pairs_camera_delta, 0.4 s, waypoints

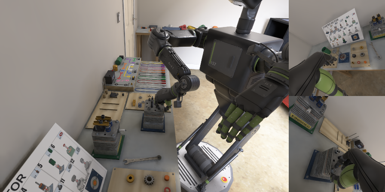R 91 63 835, 6 67 74, -92 -25 30, 9, tips 15 30 124, 15 65 126, 6 44 74, -10 40 66, -21 40 58. L 252 78 451, -2 82 56, 90 -23 36, 96, tips 15 12 123, 21 -106 124, 4 -106 125, -13 -107 122, -28 -104 102. Base. Camera 652, 2 -83 -56

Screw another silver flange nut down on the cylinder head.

R: position x=+2 y=-36 z=-23 rotation rx=+0.0 ry=-2.1 rz=-1.5 grip=-1 thumb thumb_x=+0 thumb_y=+1 thumb_z=+0 index index_x=+1 index_y=-1 index_z=+0 middle middle_x=+0 middle_y=+0 middle_z=+0 ring ring_x=+0 ring_y=+0 ring_z=+0 little little_x=+0 little_y=-1 little_z=+1 | L: position x=+0 y=+0 z=+0 rotation rx=-0.1 ry=+0.0 rz=+0.1 | base forward=+1 left=+0 turn_left=+0.0
